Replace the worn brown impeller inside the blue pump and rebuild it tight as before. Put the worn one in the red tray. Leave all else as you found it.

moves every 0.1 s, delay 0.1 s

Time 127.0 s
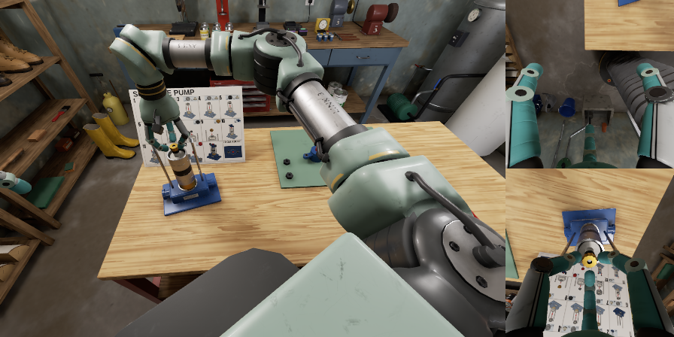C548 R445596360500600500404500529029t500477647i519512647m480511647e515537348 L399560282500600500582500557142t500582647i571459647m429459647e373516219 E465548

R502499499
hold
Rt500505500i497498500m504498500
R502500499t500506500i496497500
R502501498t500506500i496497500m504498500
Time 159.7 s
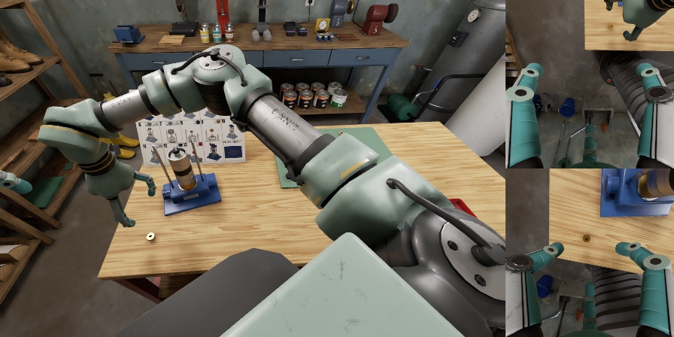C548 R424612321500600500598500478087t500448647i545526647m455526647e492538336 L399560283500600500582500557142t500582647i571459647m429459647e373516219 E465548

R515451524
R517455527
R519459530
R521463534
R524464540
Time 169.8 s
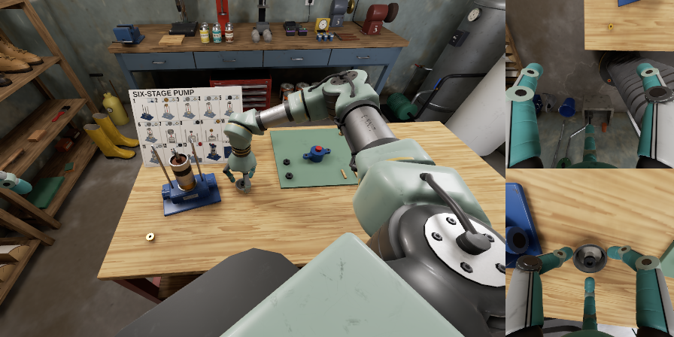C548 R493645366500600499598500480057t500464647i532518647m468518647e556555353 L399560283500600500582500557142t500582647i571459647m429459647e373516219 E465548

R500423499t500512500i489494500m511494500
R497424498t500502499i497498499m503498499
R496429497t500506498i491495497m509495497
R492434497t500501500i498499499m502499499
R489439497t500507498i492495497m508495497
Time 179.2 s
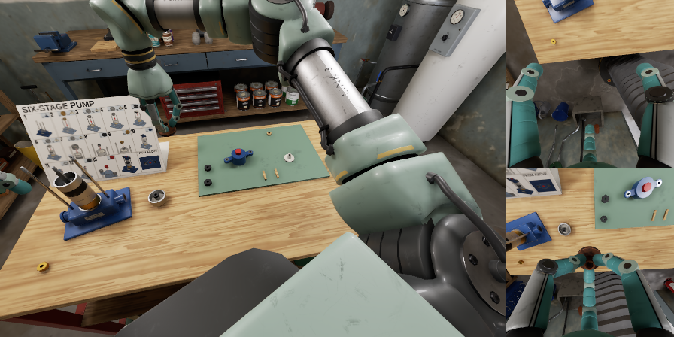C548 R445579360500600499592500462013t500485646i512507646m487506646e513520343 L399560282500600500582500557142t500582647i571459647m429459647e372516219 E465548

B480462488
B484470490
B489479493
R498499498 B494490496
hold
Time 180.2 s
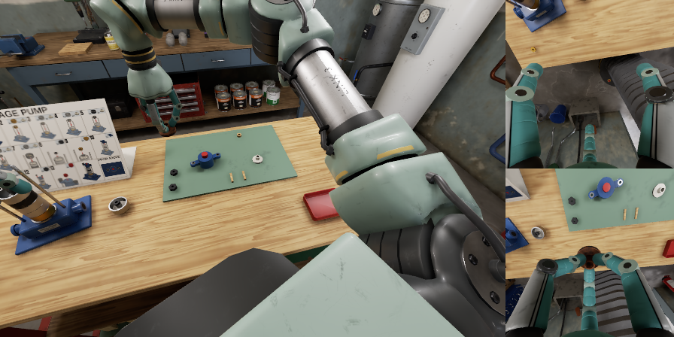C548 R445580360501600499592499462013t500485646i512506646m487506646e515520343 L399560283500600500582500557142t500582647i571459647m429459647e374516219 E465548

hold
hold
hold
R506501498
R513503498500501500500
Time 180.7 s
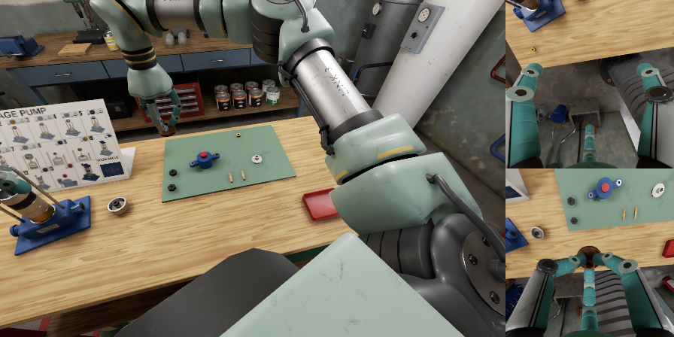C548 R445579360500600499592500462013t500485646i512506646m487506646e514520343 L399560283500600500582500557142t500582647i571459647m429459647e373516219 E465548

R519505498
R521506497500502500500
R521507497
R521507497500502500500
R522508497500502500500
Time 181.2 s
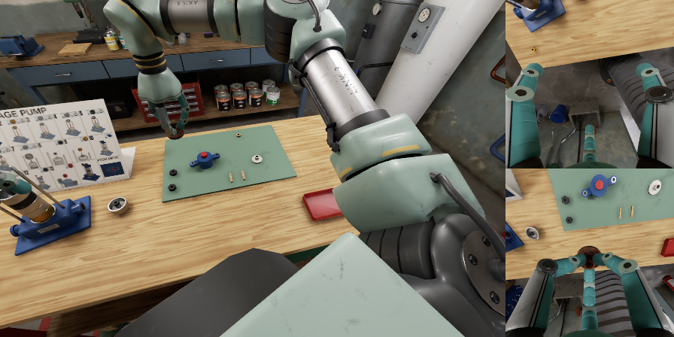C548 R451582359500600499592500461013t500485646i512506646m487506646e520521345 L399560282500600500582500557142t500582647i571459647m429459647e373516219 E465548

R526510497500503500500
R531512496500503500500
R536514496500504500500i493498497m506496497
R542516495500505500500
R547518494500506500500
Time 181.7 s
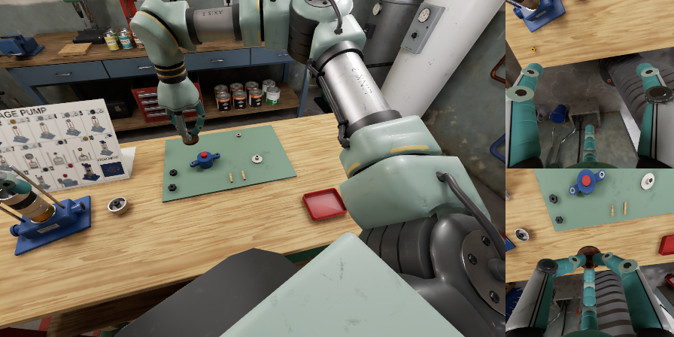C548 R461586358500600500590500457013t500485646i512506646m487506646e531523348 L399560283500600500582500557142t500582647i571459647m429459647e373516219 E465548

R552521493500507500500
R555522493500507500500
R557523493500508500500
R557524493500508500500
R558524492499508500500
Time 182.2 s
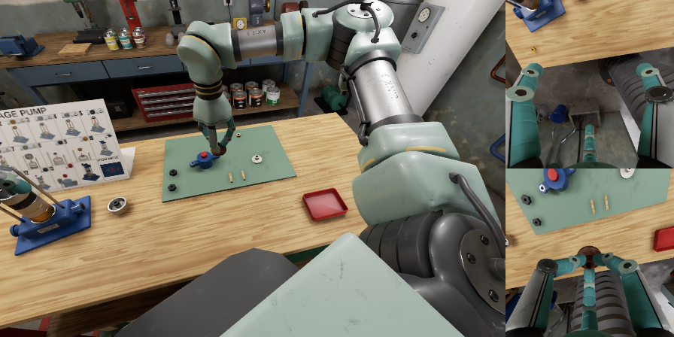C548 R480595356500600500586500449013t500485646i512507646m487507646e550528351 L399560283500600500582500557142t500582647i571459647m429459647e373516219 E465548

R558524492499509500500
R558523493500509500500
R557523493500509500500
R557524492500509499500
R557524492500509499500
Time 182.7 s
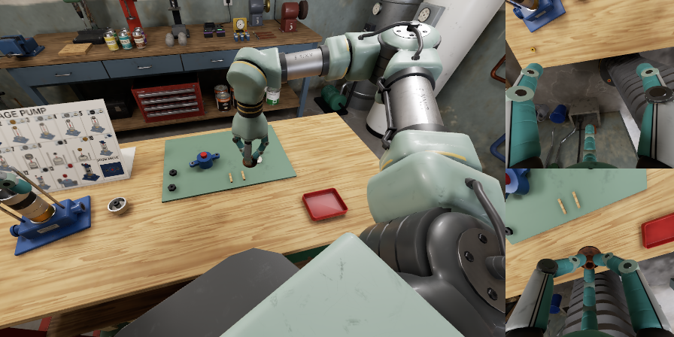C548 R502604354499600500579500439013t500485646i512507646m487507646e572535348 L399560283500600500582500557142t500582647i571459647m429459647e373516219 E465548

R557524492500509499500
R558524492500509500500
R557523492500509500500
R557523492500508500500
R557523492500508499500
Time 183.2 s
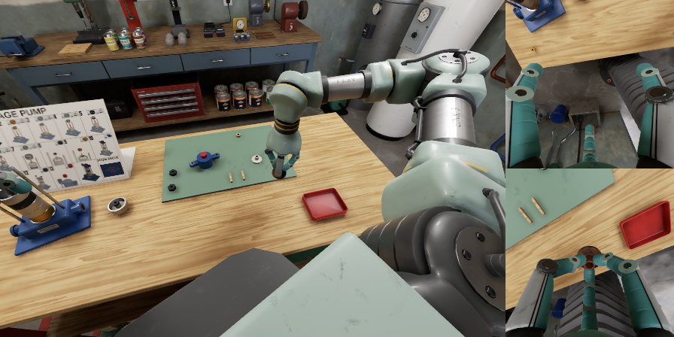C548 R525614352500600500571500430013t500485646i512507646m487507646e593543339 L399560283500600500582500557142t500582647i571459647m429459647e373516219 E465548

R557524492500508499500
R557524492500508499500t500505498i494496497m507495496
R556523493500507500500
R552524493500506500500
R547526493501506500500
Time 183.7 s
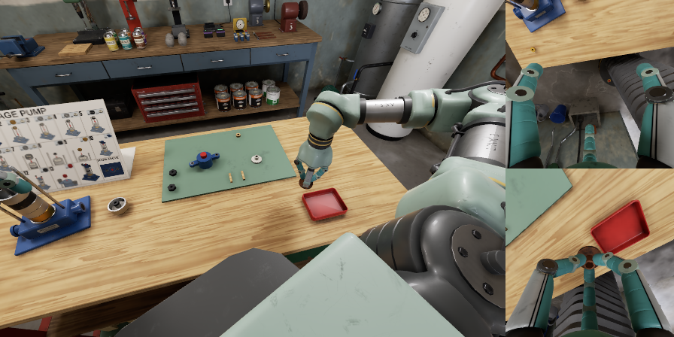C548 R547624350500600499563500423013t500485646i513506646m488506646e611551325 L399560283500600500582500557142t500582647i571459647m429459647e372516219 E465548

R537528494501505500500
R527530495501504499500
R517530497500503499500
R510527498500503499500
R504518499500502500500
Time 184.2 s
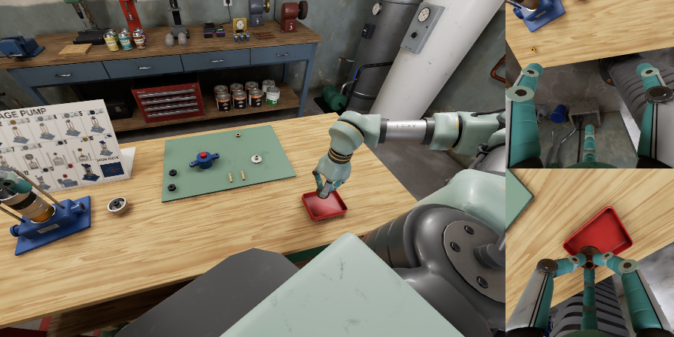C548 R561636348500600500558500419013t500485646i513506646m488506646e619555315 L399560283500600500582500557142t500582647i571459647m429459647e372516220 E465548

R502509498
hold
R500500498
hold
hold
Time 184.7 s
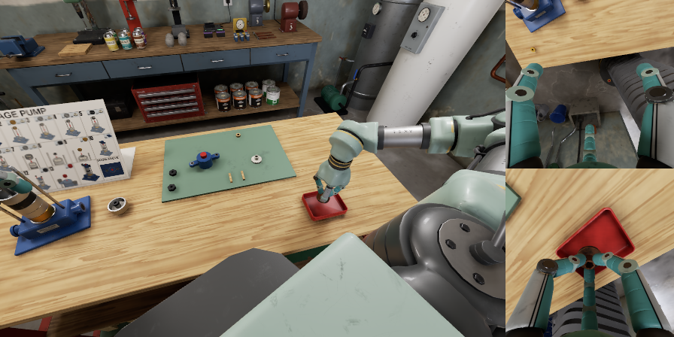C548 R562641348500600500557500418013t500485646i513506646m488506646e619555315 L399560283500600500582500557142t500582647i571459647m429459647e372516219 E465548

R505507498
R509515497
R509521497
R506521497
R503519498
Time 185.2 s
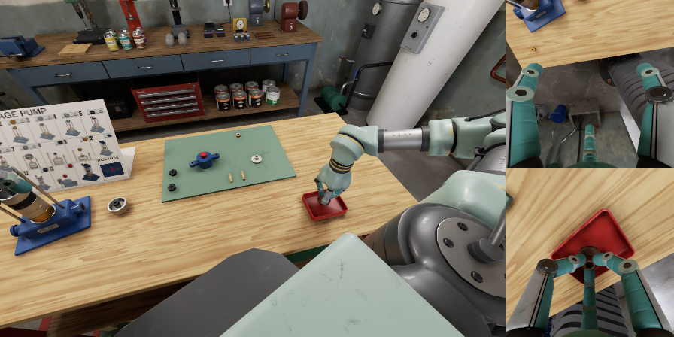C548 R564645348500600499557500418013t500485646i513506646m488506646e619555315 L399560283500600500582500557142t500582647i571459647m429459647e372516219 E465548

R501516498
hold
hold
hold
hold
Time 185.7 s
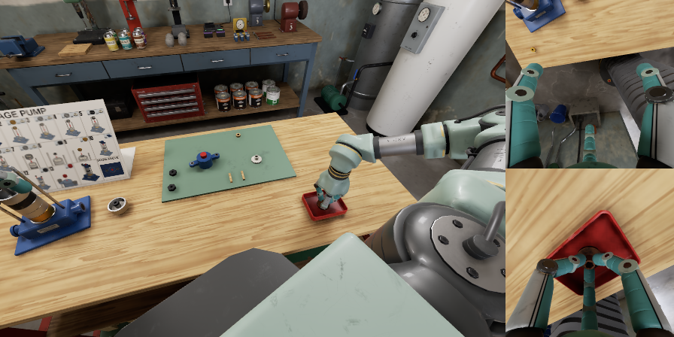C548 R565651347500600500557500418013t500485646i513506646m488506646e617555318 L399560283500600500582500557142t500582647i571459647m429459647e372516219 E465548

Ri493498497m505495497
hold
R499499499
hold
Rt500503499i497499499m503498499
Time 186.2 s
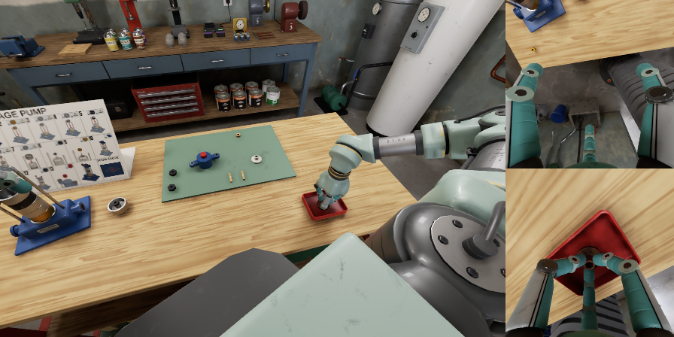C548 R565651347500600500557500418013t500485646i512507646m487506646e617555318 L399560283500600500582500557142t500582647i571459647m429459647e372516219 E465548

Rt500499500i500499500m501500500
Rt500498500i501501500m499501500
Rt500497500i502501500m498501500
Rt500497500i503502500m496502500
Rt500497500i503502500
R500498499i504503500m496502500
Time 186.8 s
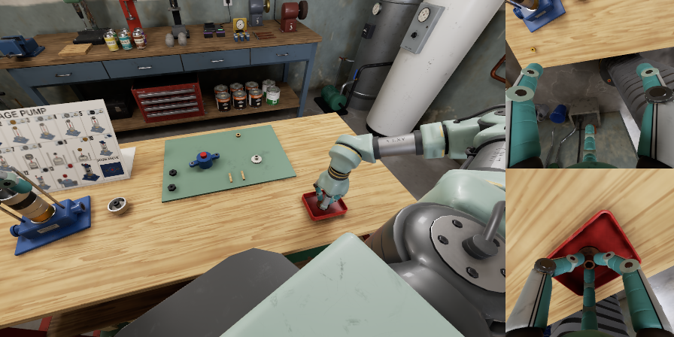C548 R565651347500600500557500418018t500482646i515508647m485507647e617555318 L399560283500600500582500557142t500582647i571459647m429459647e372516219 E465548

Rm498502500
Rt500499500
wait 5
R499498498
R498498498
hold
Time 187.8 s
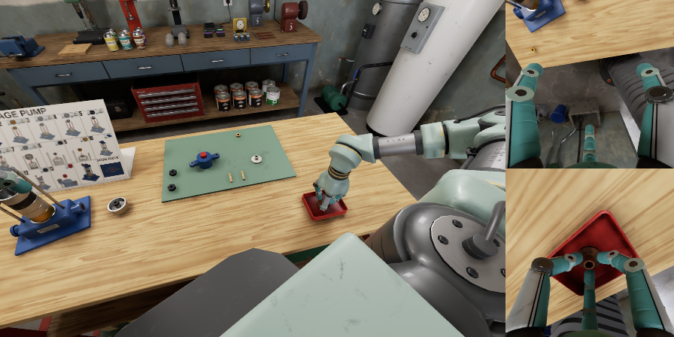C548 R565651347500600500557500418026t500479646i519511647m482510647e617555318 L399560283500600500582500557142t500582647i571459647m429459647e372516219 E465548

hold
hold
hold
R500486498t500494500i504503500m495503500
R500473499
R498461501501498500500i504502500
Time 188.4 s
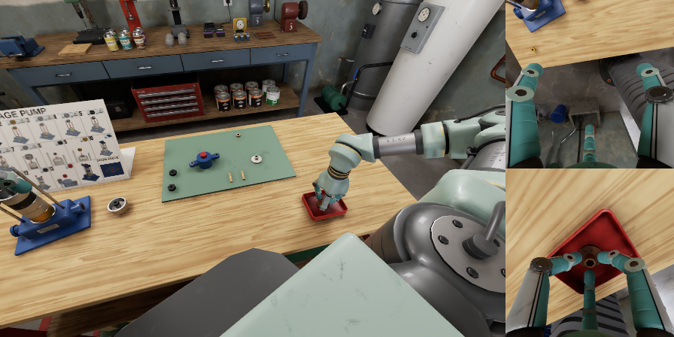C548 R564649347500600500557500418031t500476646i520512647m480511647e617555318 L399560283500600500582500557142t500582647i571459647m429459647e372516219 E465548

R494457504500497500500
R487461510500496500500
R480469516500496500500
R470480525500495500500
R461488533500495500500
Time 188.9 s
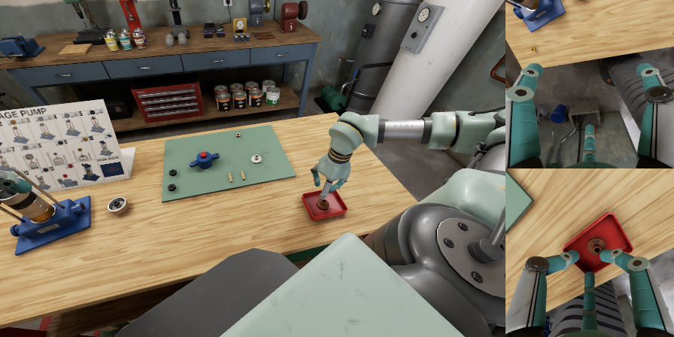C548 R560636351500600500560500420037t500473646i523513647m477513647e618554316 L399560283500600500582500557142t500582647i571459647m429459647e372516220 E465548

R452494542500493500500
R445497549500492500500
R440498553500490500500
R438498554500490500500
R437498555501490500500
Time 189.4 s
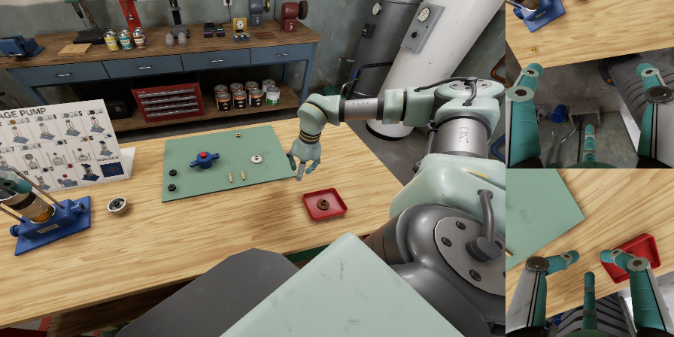C548 R541634369500600499568499427037t500473646i523513647m477513647e602552334 L399560283500600500582500557142t500582647i571459647m429459647e372516219 E465548

R437498554501490501500
R438498553501490501500
R441498550501491501500
R449500544501492500500
R457503537501494500500
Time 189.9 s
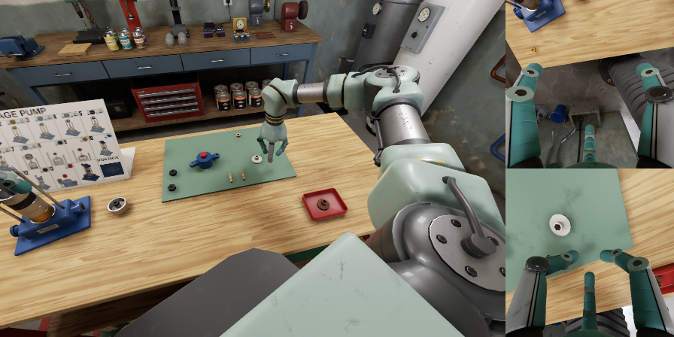C548 R517634390500600499577499436037t500473646i523513647m477513647e574552349 L399560283500600500582500557142t500582647i571459647m429459647e373516219 E465548

R467512528501495500500
R475520521501496500500
R484526513501497500500
R491527507501497500500
R496520502
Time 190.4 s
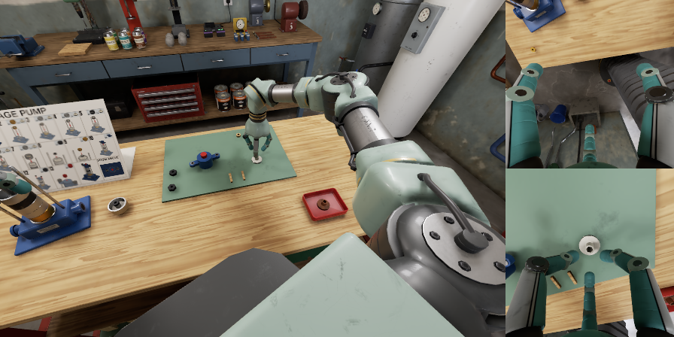C548 R506641400500600499581499441037t500473646i523513647m477513647e554557353 L399560282500600500582500557142t500582647i571459647m429459647e373516219 E465548

hold
hold
hold
hold
R503503500500501500500t500503501i496498500m504498500
R505508501500502500500t500504501i495497500m505498500
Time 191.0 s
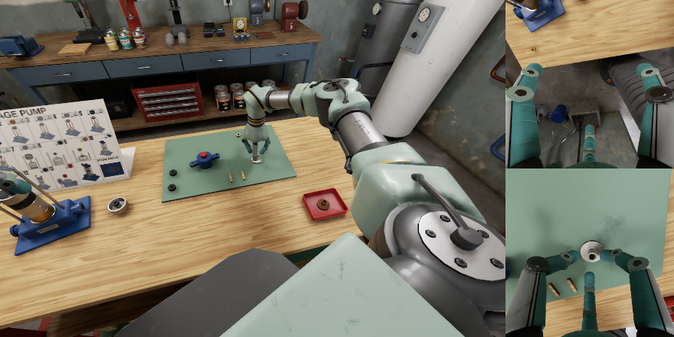C548 R505645401500600500582500443037t500473646i523513647m477513647e551561353 L399560282500600500582500557142t500582647i571459647m429459647e373516219 E465548

R505511501t500505500m505498500
R503511500t500506500i495497500m505497500
Rt500506500i495497500m505497500
Rt500505500i495497500m505497500
Rt500506500i495497500m505497500
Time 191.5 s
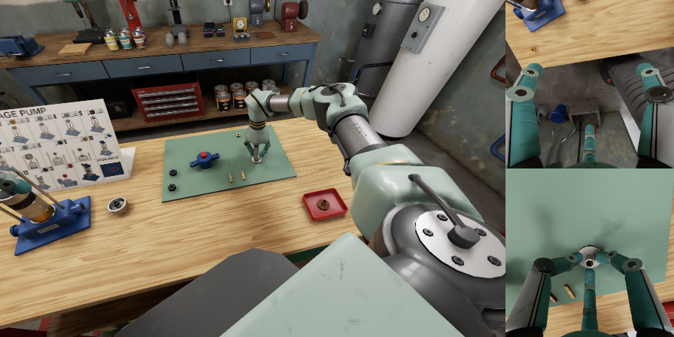C548 R506649402500600500581500441022t500481647i516509647m484510647e551563353 L399560283500600500582500557142t500582647i571459647m429459647e373516219 E465548

Rt500506500i495497500m505497500
Rt500506500i495497500m505497500
Rt500503499i496498498m504498498
Rt500505496i492495495m508495495
Rt500509494i488493492m512493492
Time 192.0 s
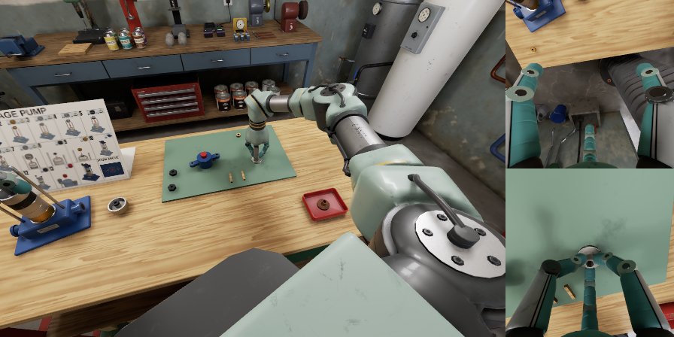C548 R506649402500600500581500441013t500486648i513507648m487508648e551563353 L399560283500600500582500557142t500582647i571459647m429459647e373516219 E465548

hold
hold
Ri488495494m510494494
hold
Rt500508496m510493494
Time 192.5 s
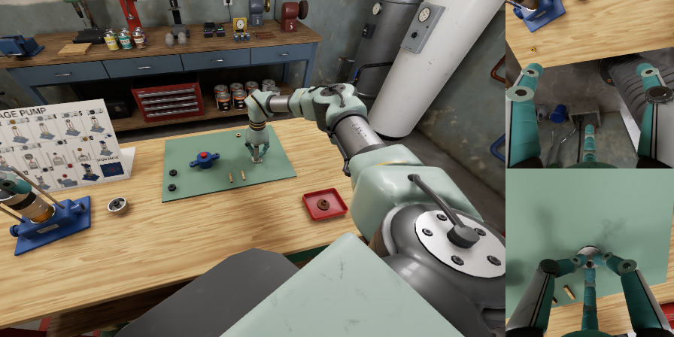C548 R506649402500600500581500441011t500486646i512506647m489507646e551563353 L399560283500600500582500557142t500582647i571459647m429459647e373516219 E465548

hold
R501495498
R501490498
R500484498
R500480498
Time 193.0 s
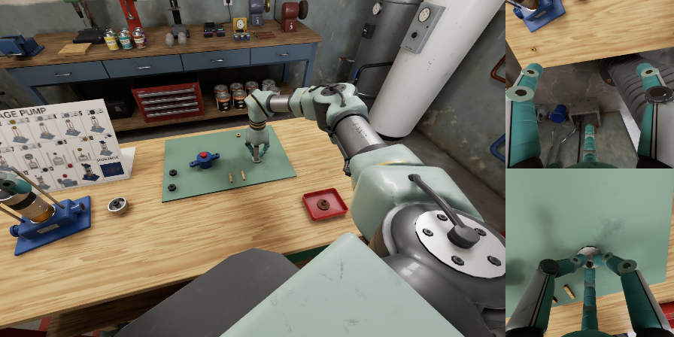C548 R507648402500600500581500441011t500486646i512506647m488507646e551563353 L399560283500600500582500557142t500582647i571459647m429459647e373516219 E465548

R500477498
R500474498500501500500
R499469498
R498464497
R495459495500501500500
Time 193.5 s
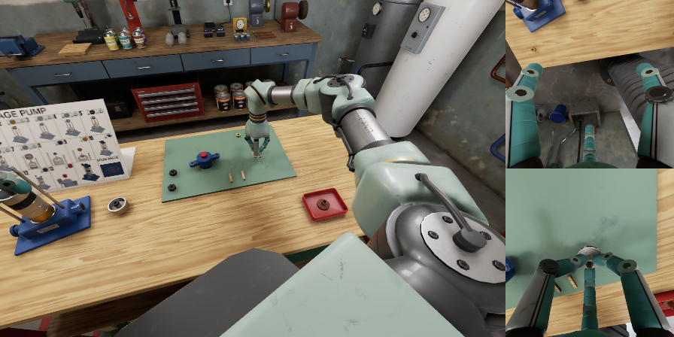C548 R506640402500600500581500441011t500486646i512506647m488507646e553558353 L399560283500600500582500557142t500582647i571459647m429459647e373516219 E465548

R492455492
R487452489500501500500
R481450485500502500500
R476450482
R471451478500502500500
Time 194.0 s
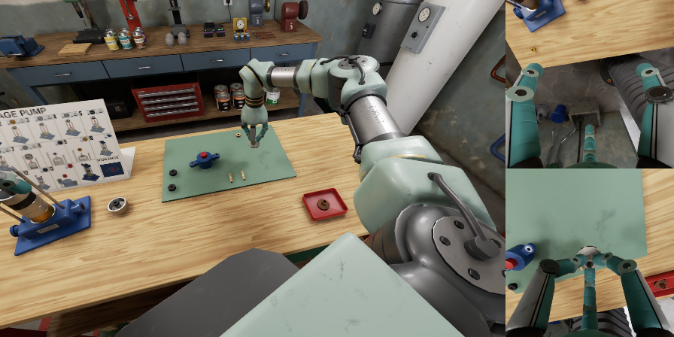C548 R503623399500600500580500440011t500486646i512506647m488507646e555548353 L399560283500600500582500557142t500582647i571459647m429459647e373516219 E465548

R468452477
R467453475500502500500
R467454475
R467455475499502500500
R467455475499502500500
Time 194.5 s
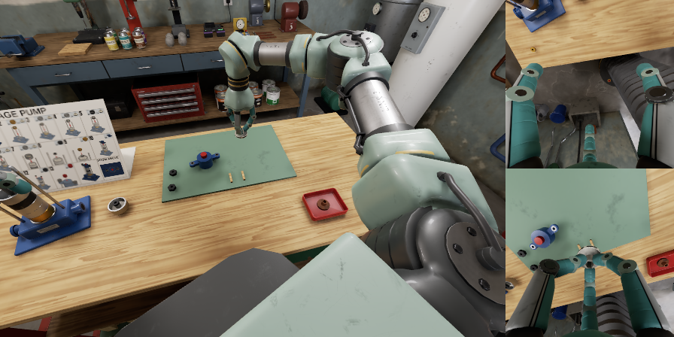C548 R491605391500600500578500438011t500486646i512506647m488507646e551538353 L399560283500600500582500557142t500582647i571459647m429459647e373516219 E465548

R467455476
R468456476500502500500
R469458477
R472462479
R475466481500501500500
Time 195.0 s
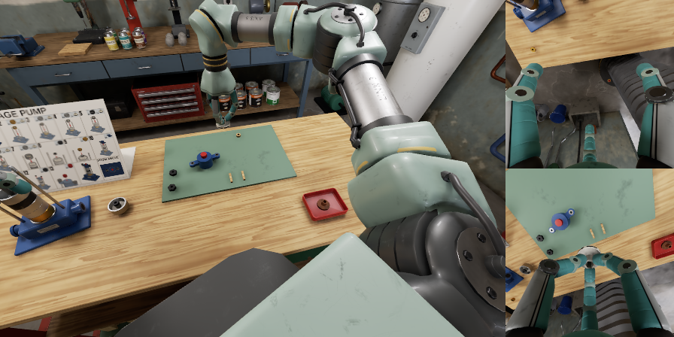C548 R478588382500600500577500436011t500486646i512506647m488507646e542528351 L399560283500600500582500557142t500582647i571459647m429459647e373516219 E465548

R478471483500501500500
R481476484
R484486487500501500500
R488500490
R493508493
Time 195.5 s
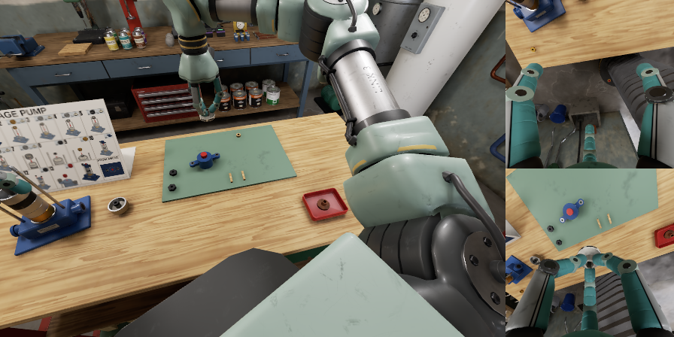C548 R469578376500600500576500435011t500486646i512506647m488507646e535521349 L399560283500600500582500557142t500582647i571459647m429459647e373516219 E465548

hold
R499504498
hold
hold
hold
